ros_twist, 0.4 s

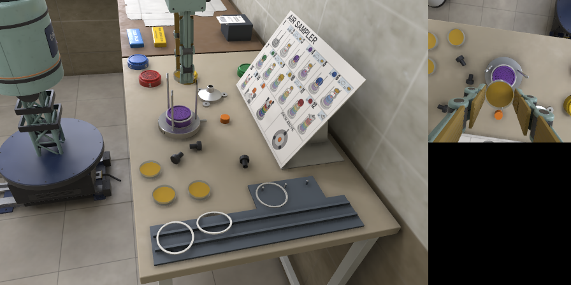R 561 -596 200, 2 -1 -100, -1 100 -1, 54. Base. Camera 430 -1359 632, 22 72 -66, 97 -23 7

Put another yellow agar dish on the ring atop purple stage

twist: {linear: {x: -0.014, y: 0.013, z: -0.211}, angular: {x: 0.00, y: 0.00, z: 0.00}}
gripper: {position: 0.051}
cmd_vel: {linear: {x: 0.000, y: 0.000}, angular: {z: 0.000}}
